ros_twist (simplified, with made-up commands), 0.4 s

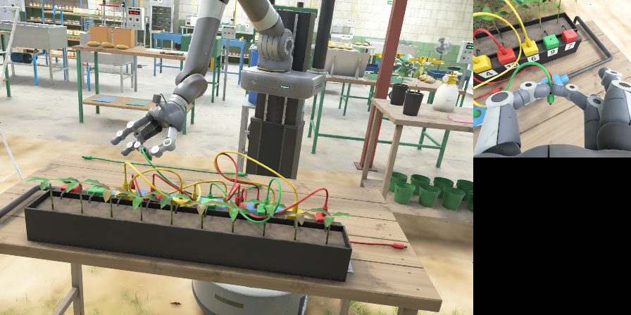R 705 -148 153, 73 -11 -67, -14 -99 1, 0, tips 0 -16 158, 30 94 176, 0 7 160, -30 94 176. Base. Camera 1640 534 572, -87 -36 -34, -41 91 9

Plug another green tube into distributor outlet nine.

twist: {linear: {x: 0.043, y: 0.024, z: -0.023}, angular: {x: -0.08, y: -0.70, z: -0.04}}
gripper: {position: 0.000}
thumb: {thumb_x: 0.000, thumb_y: 0.000, thumb_z: 0.000}
index: {index_x: 0.000, index_y: 0.000, index_z: 0.000}
middle: {middle_x: 0.000, middle_y: 0.000, middle_z: 0.000}
ring: {ring_x: 0.000, ring_y: 0.000, ring_z: 0.000}
cmd_vel: {linear: {x: 0.000, y: 0.000}, angular: {z: 0.000}}
